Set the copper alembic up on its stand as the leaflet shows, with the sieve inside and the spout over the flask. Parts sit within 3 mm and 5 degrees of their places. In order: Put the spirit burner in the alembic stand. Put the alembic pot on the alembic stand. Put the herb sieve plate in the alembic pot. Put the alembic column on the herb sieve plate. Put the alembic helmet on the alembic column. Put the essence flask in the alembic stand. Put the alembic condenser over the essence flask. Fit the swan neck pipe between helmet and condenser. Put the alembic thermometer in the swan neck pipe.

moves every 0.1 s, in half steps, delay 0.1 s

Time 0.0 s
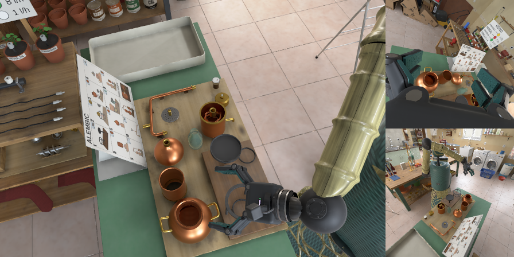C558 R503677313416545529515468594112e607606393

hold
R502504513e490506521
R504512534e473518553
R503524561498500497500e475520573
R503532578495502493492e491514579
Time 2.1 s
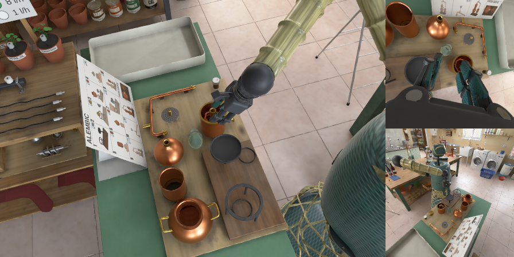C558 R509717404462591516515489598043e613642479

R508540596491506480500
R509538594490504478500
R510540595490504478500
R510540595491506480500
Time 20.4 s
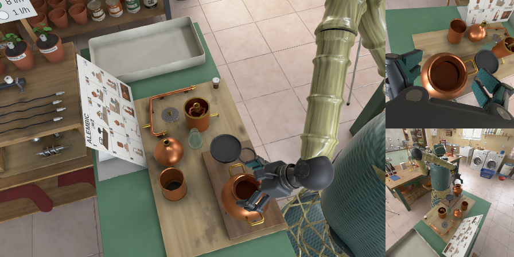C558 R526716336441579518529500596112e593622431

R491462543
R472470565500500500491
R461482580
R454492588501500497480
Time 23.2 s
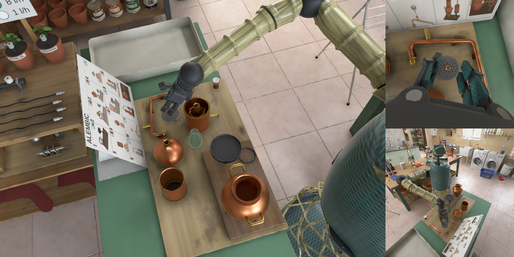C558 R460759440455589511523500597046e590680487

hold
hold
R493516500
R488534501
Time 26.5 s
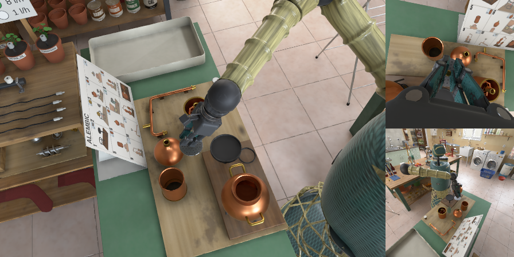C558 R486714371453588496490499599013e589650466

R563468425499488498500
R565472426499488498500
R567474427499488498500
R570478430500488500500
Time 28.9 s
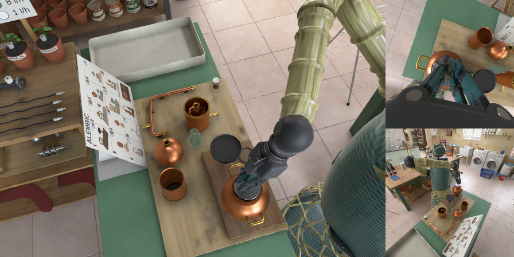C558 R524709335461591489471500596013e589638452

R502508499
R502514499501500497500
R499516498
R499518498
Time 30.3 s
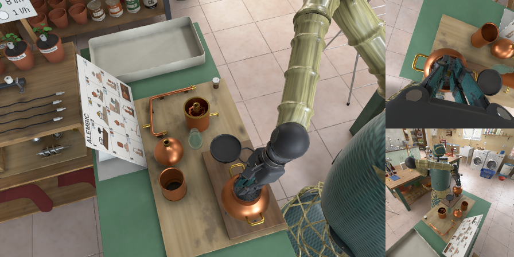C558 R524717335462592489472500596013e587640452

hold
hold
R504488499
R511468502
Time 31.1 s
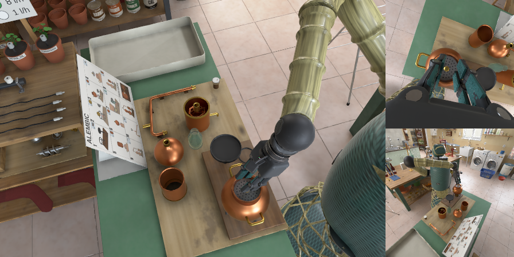C558 R525707337461592489472500596028e591637455

R427496546497504509534
R415516549498506511500e487532523
R411536544499506513540
R414550537497506514534
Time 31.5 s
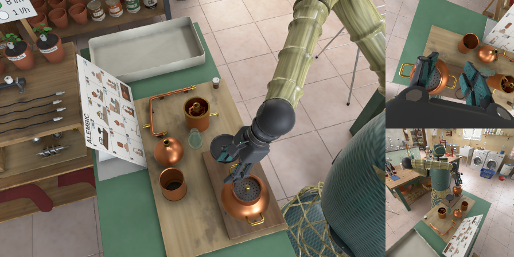C558 R508707347455588489475500597071e589644460

R418560532497506514533
R422566527497506514500
R424572523497506514500
R426576519497506514500
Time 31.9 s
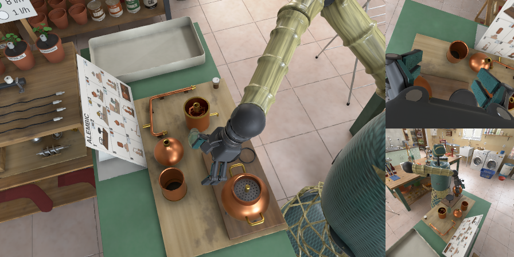C558 R490721354446584489480500598112e582652460

R435576515496504512500
R444570510498504511500
R457560505
R471546500501502504500
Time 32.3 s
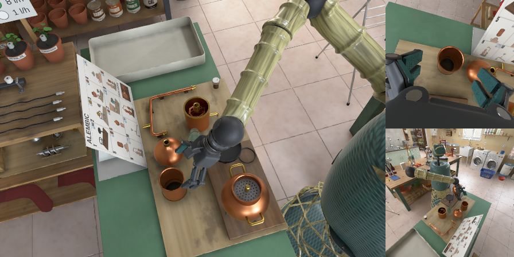C558 R476736357440579490483500599112e575660459

R483530500
hold
R499502498
hold
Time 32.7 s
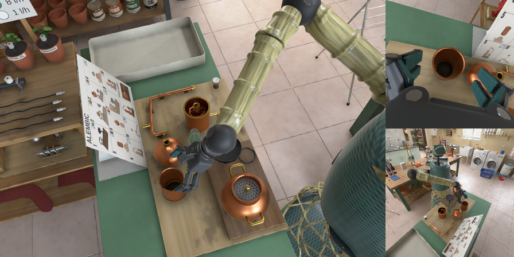C558 R473742357439578490484500599112e573662458

hold
R491518497
R479536495498498501500
R472548495
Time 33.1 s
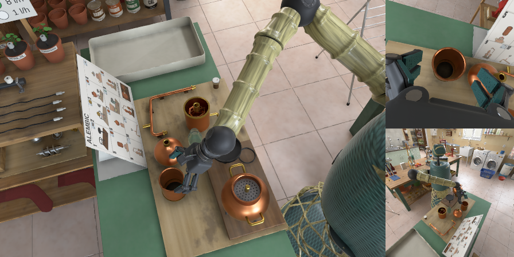C558 R470746356439578489483500599112e571665457

R471550496
R478546496
R482536495
R486524497
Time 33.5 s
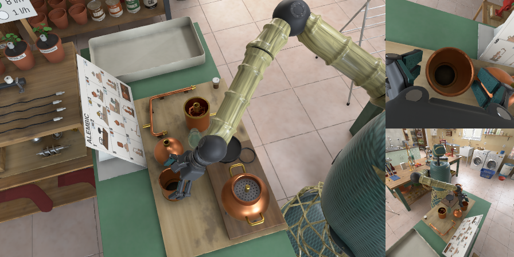C558 R465755356439578489483500598112e567671455

R492518498
R494510499
hold
hold
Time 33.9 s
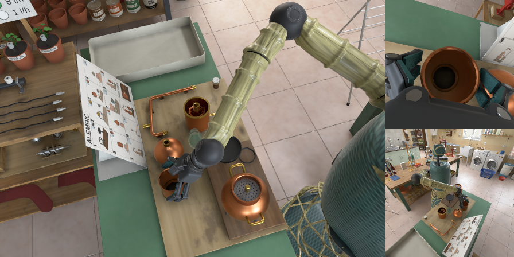C558 R463758355438578489483500599112e565673454

R500498500500500500460
R500498500500500500460
R500500500500500500460
R502500499500500500460
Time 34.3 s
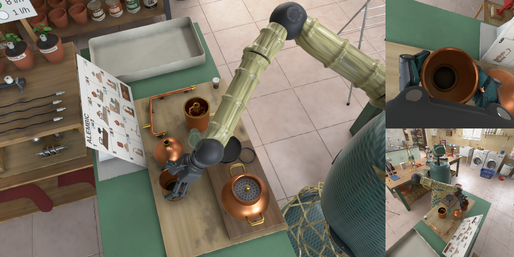C558 R464758355438578489483500599088e565673454

R502498499500500500490
R502484499500500500490
R502464499500500500490
R509444499
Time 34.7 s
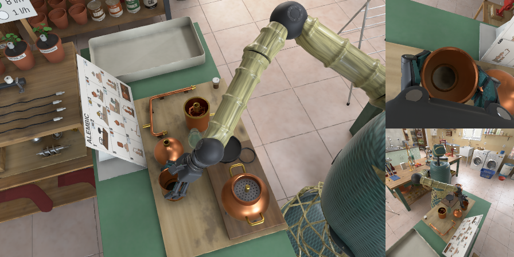C558 R464754355438578489483500599088e566671454

R520430494
R531416488
R540408487e531454506
R546404485e533452506
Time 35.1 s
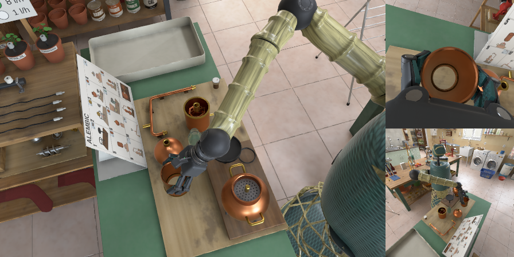C558 R470737353438578489483500599088e572662455

R551406482e537446501
R556410479
R560414478
R565416477
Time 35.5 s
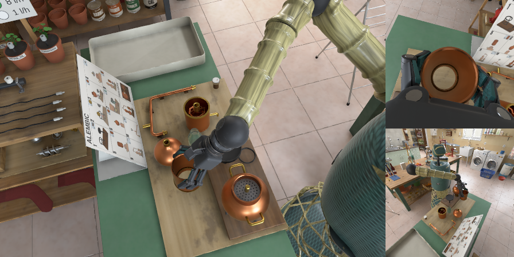C558 R482717349438578489483500599088e580650456

R569420477
R574426473
R577430471
R582440470
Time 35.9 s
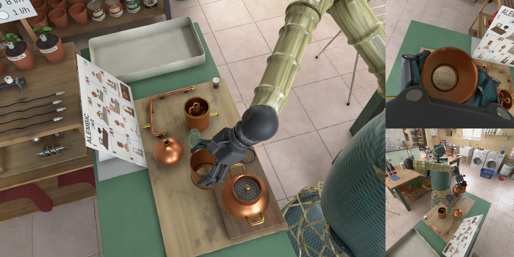C558 R498701344438578489483500599088e590639455

R587452467
R586468470
R582486470
R563508476e513486494
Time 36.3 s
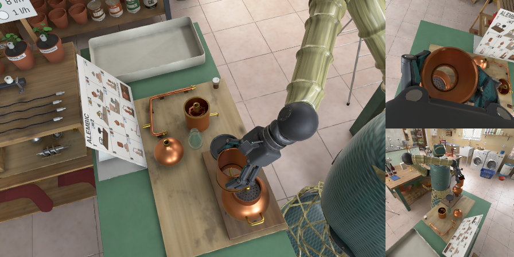C558 R515694338438578489483500599088e597632454

R545524484
R525530490
R511526495
R505516497
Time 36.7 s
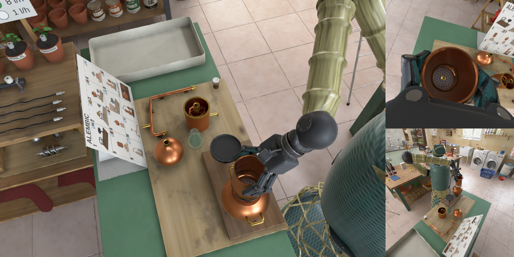C558 R524699335438578489483500599088e598630452

hold
hold
hold
R501506502
R499514503
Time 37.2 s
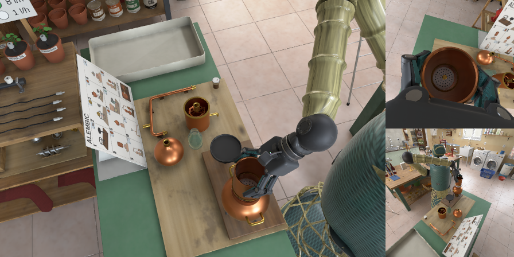C558 R524700335438578489483500599088e598630452

R498516501
R500514500
R502514499
R502514499
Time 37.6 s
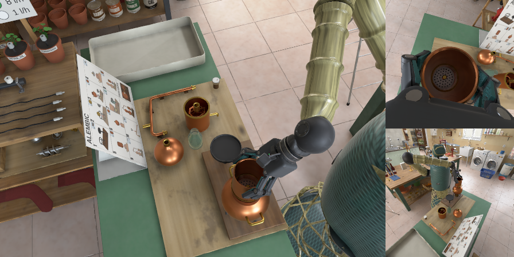C558 R524704335438578489483500599088e597631452

R500512500
R500510500
hold
hold
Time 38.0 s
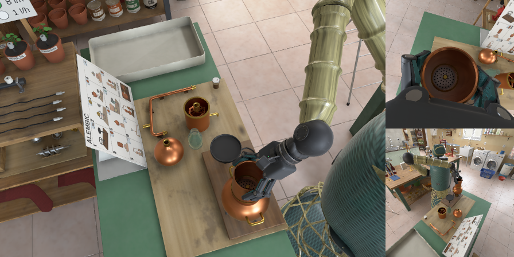C558 R524707335438578489483500599088e596631452

hold
R500502500499500498524
hold
hold
hold
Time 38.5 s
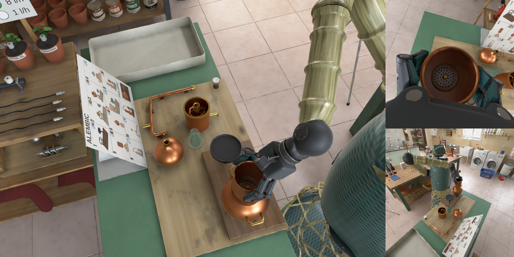C558 R524707335439578489483501599111e596632452

hold
hold
R506490501
R517470503
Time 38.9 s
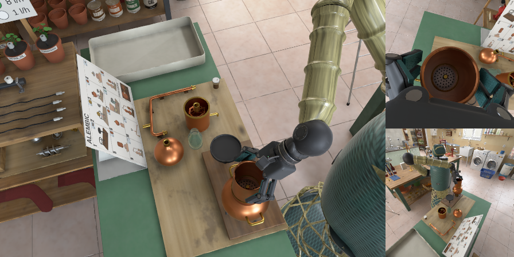C558 R524706335439578489483501599112e596632452

R525454505
R529446504
R522446511
R509448523
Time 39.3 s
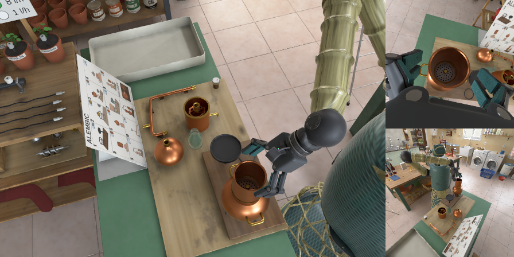C558 R530695337439578489483501598112e603628455

R488458542500500500496
R464468561e516526547
R446484574500500500485e506536551
R436500576e500540546
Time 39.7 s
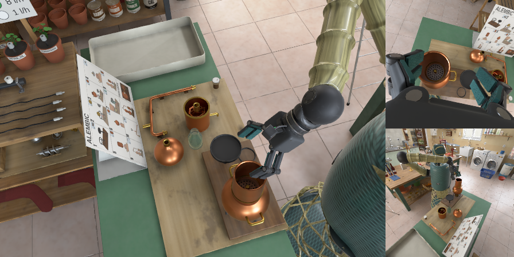C558 R523688349439578488482501598099e607633465

R431514572502500499482e494542541
R430526568e488544535
R431536565501502502480e486542532
R430542560
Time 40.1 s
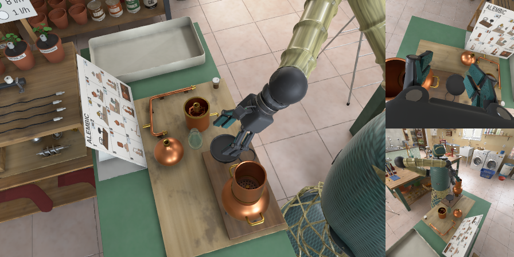C558 R509692363440579489482501598078e606640472

R431548555501500502487
R430554553
R430556550
R432560547
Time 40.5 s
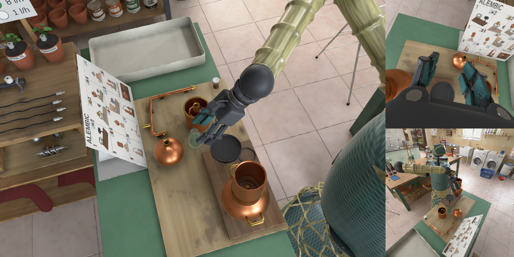C558 R492705377439579489482500598057e600652478

R435564543
R435566540
R436568537500500500497e467554508
R436570534500500500497
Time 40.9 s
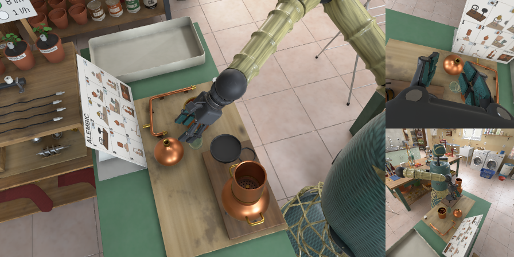C558 R477719386440579489482500598056e593663480

R442570528
R449564521
R460552513
R471542508
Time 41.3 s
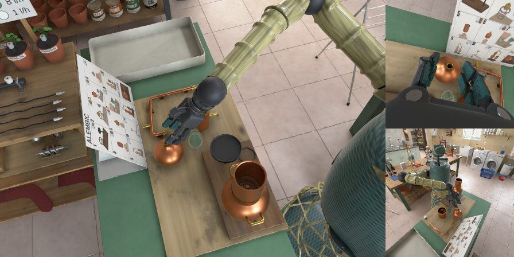C558 R465733391440579489482500598054e586673480

R483526500
hold
hold
hold
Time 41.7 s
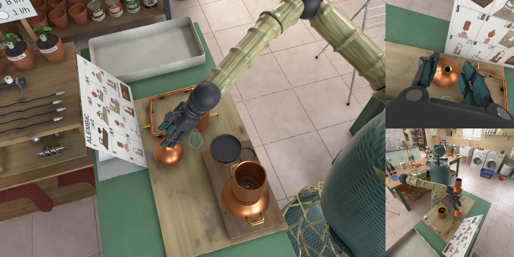C558 R463737391439579489482500598054e585675479

R500500500
R494508499501500502500
R489518498
R486526497
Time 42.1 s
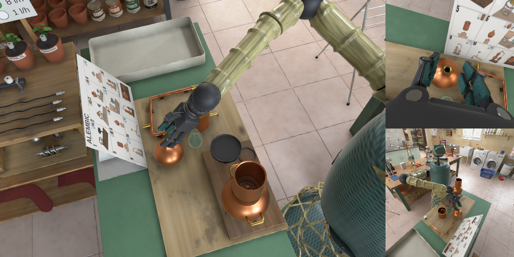C558 R462739391439578489482500598054e583675479

R486526497
R488520496499502503500
R491516497
R494510499500500500500
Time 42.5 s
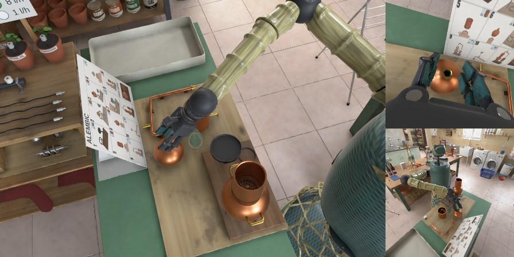C558 R459743390438578490483500599054e581678478

hold
R500500500
R502500499500500500460
R500500500500500500460
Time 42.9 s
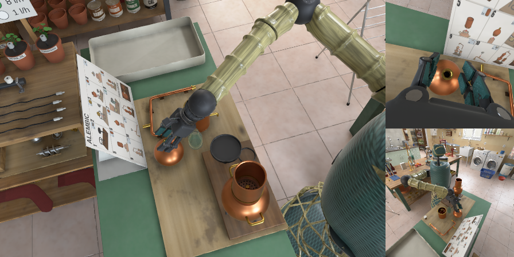C558 R459744390438578490483500599053e581678478

R500500500500500500460
R500500500500500500464
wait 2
R500498500
R500484500
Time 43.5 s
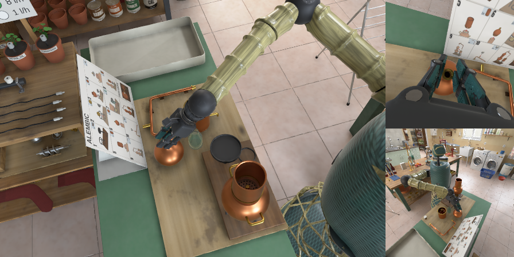C558 R459744390438578490483500599024e581678478

R502466499
R509446492
R517432486e512470496
R524416479
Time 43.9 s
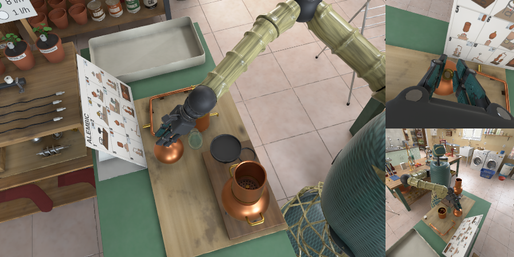C558 R460736390438578490483500599024e583673477

R531410474
R537406469
R541406464
R543410463
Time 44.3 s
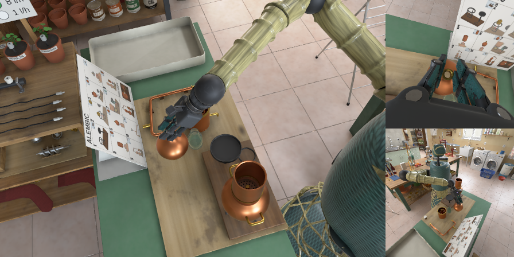C558 R467716384438578490483500599024e588662475

R544410462
R544412462
R548414460
R551416458e522458482
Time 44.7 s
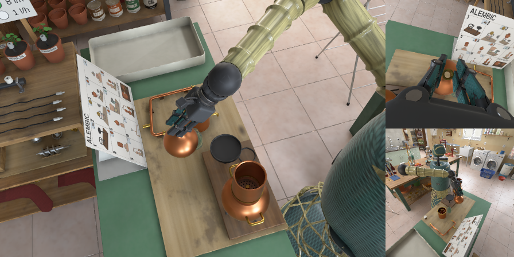C558 R477697375438578489483500599024e594650471

R551420455
R551422455
R555422453
R560424449
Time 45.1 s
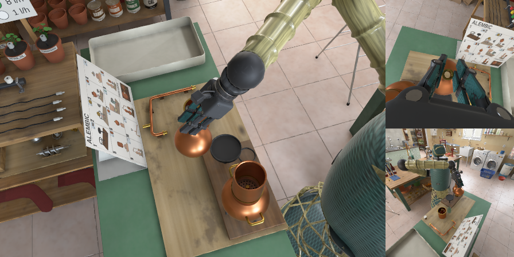C558 R489679366438578489483500599024e599641466

R560430446
R560436446
R562438442
R567446439
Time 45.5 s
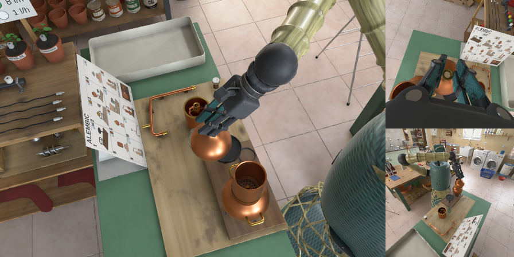C558 R503665354438578489483500599024e605630460

R571454437e519464468
R567470439
R561488444
R547508455
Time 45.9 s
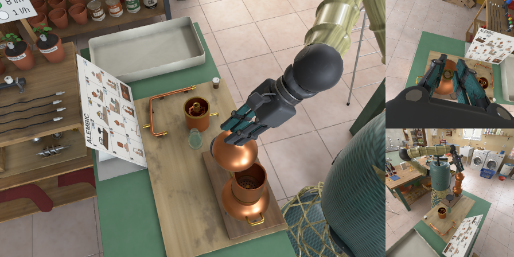C558 R518656341438578490483500599024e609623453

R534522469
R519528485
R507526495
R502514499
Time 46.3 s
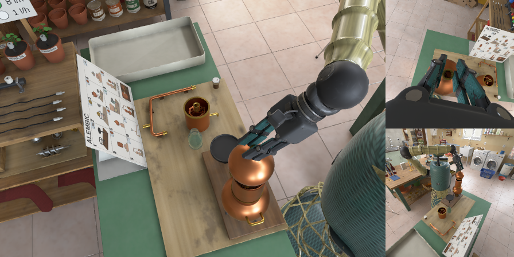C558 R525661335438578489483500599024e610621451

hold
hold
R499506498501500497500
R499512498501500494500
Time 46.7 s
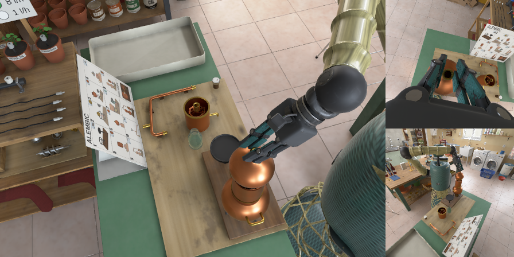C558 R525663335439578489483500599024e609622451

R499514498
R501514497
R502516499
R500518500
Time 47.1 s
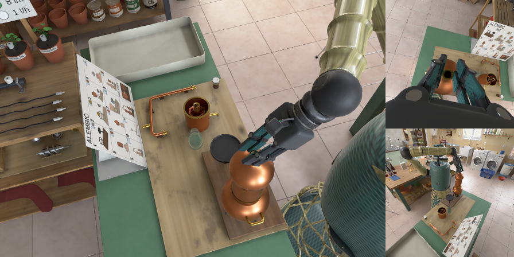C558 R525667335440579490483500599024e608622451

R500516500
R500512500
hold
R502502499
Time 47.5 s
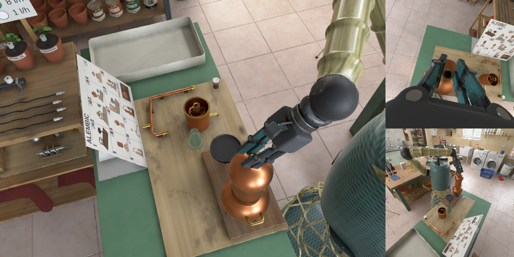C558 R524669335440579490483500599024e607623451

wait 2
R502502499501500497520
hold
R500502500500500500500
hold
R500500500
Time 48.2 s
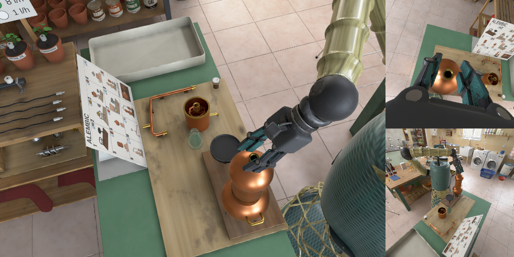C558 R524669335441580490483500599045e607623451

hold
R504490499
R516472501
R523462509
